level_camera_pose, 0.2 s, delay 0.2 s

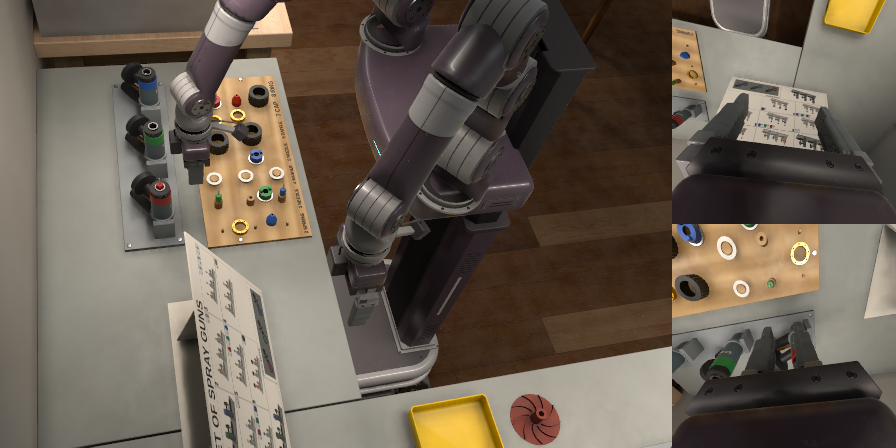R -115 1159 882, 0 100 0, 23 0 -97, 28. L 165 958 526, 0 100 0, 23 0 -97, 94. Base. Camera 1315, 12 82 56, 99 -15 0
R471790470500600500523500403028 L541739382500600500523500403094 B500500500

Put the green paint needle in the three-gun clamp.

R482807477500600500523500403028
